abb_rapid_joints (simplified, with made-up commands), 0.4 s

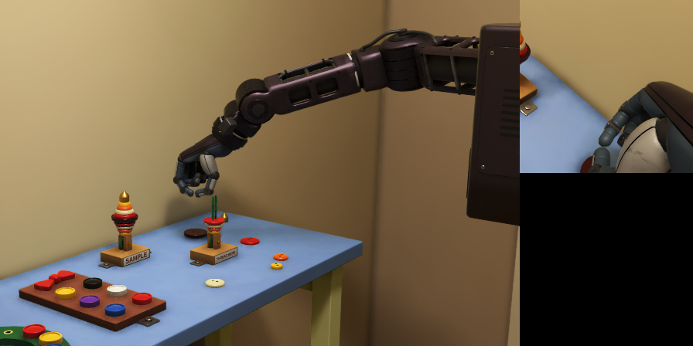R joints 92 31 -110 69 82 -37 43, 660 -116 80, -2 18 -98, 99 12 0, 0, tips 14 27 91, 16 43 92, 5 37 62, -9 34 56, -18 33 50. Torso joints 529. Camera -170 938 424, 54 -82 -22, -83 -55 2
MoveAbsJ [91.6,30.8,-110.1,68.7,81.9,-36.5,43.2], v10, fine, tool0;
g_MoveTo 0.0;
Set_thumb [14.3,27.3,90.7];
Set_index [16.1,42.6,91.7];
Set_middle [5.1,37.0,62.1];
Set_ring [-8.8,33.6,55.6];
Set_little [-17.5,33.0,50.0];
Set_torso [528.6];

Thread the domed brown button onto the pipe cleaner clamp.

MoveAbsJ [91.5,30.1,-111.7,68.9,75.3,-37.5,55.2], v30, fine, tool0;
g_MoveTo 30.9;
Set_thumb [13.3,9.8,92.5];
Set_index [12.9,70.7,91.8];
Set_middle [5.1,37.1,62.3];
Set_ring [-8.9,33.7,55.7];
Set_little [-17.0,33.0,50.1];
